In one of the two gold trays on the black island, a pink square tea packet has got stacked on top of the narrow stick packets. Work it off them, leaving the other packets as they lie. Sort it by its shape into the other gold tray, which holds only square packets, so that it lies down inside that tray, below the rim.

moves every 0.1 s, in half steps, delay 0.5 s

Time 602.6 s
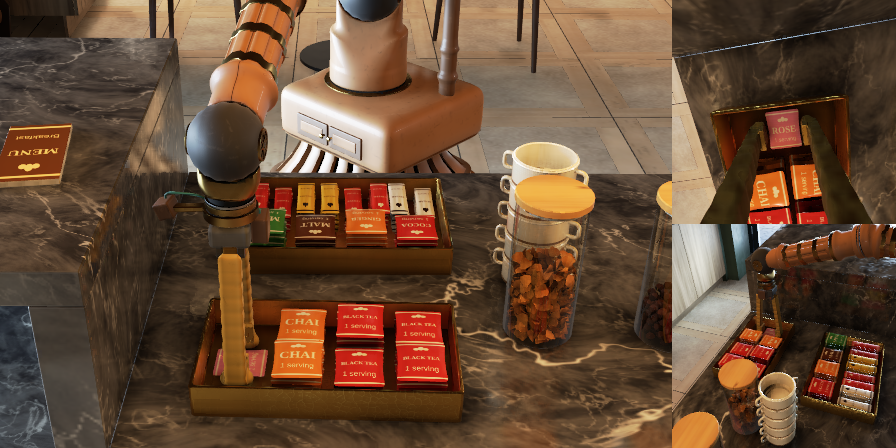C531 R469708512500600500502500600063

R500428500
R500416503
R501410510
R503418519
R507430534
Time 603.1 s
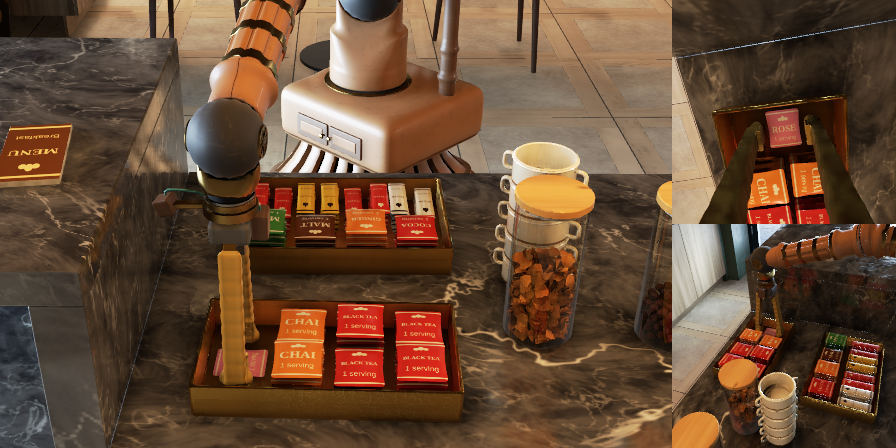C531 R469705512500600500502500600071

R508444544
R508460541
R505474533
R505488520
hold
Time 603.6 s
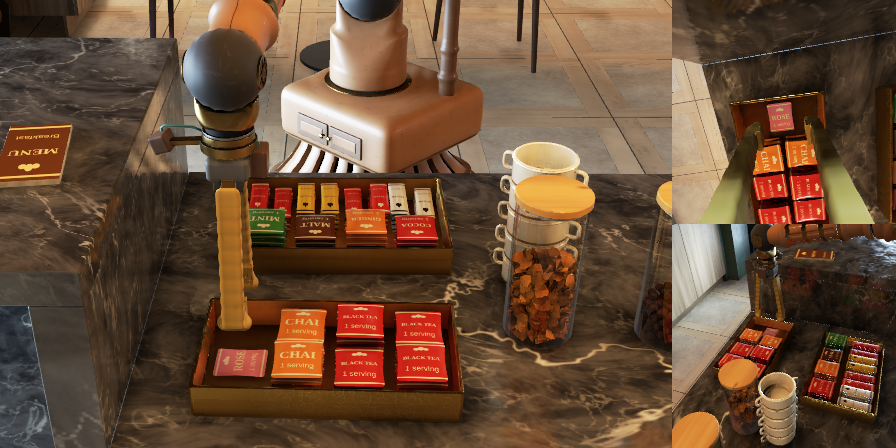C531 R469683515500600500502500600071

hold
hold
hold
hold
hold
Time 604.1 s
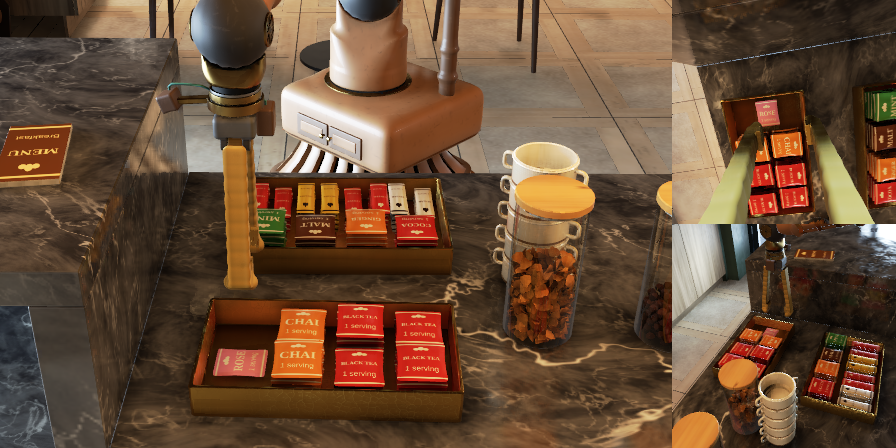C531 R471676523500600500502500600071

hold
hold
hold
hold
hold
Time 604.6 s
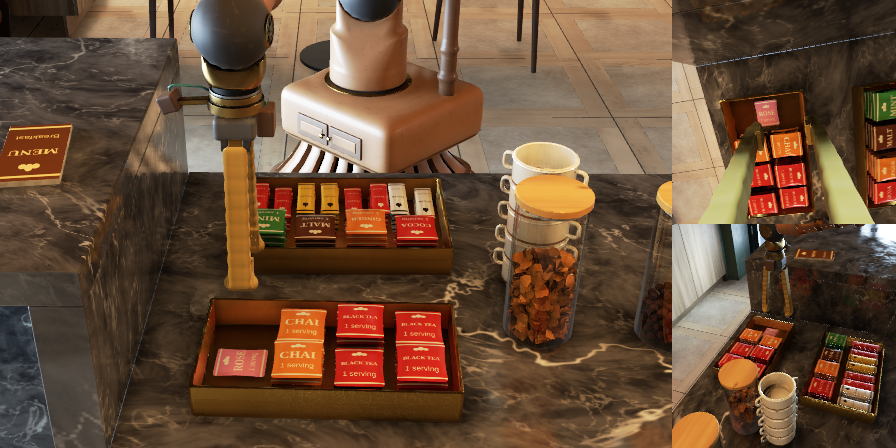C531 R471676523500600500502500600071

hold
hold
hold
hold
hold
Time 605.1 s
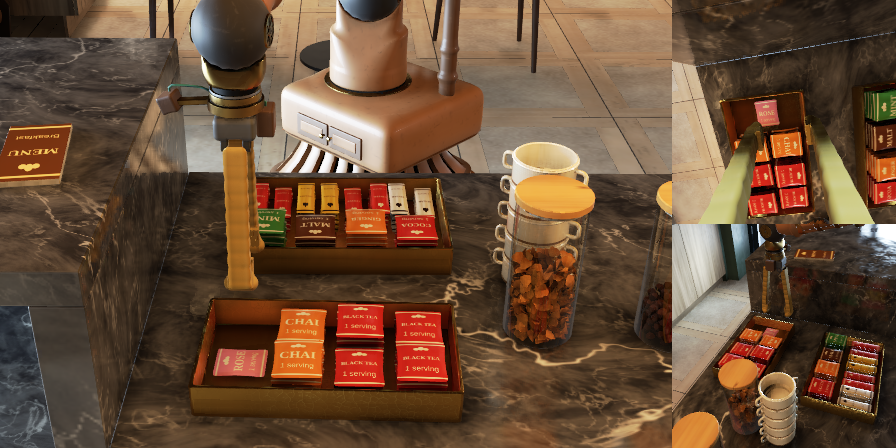C531 R471676523500600500502500600071

done
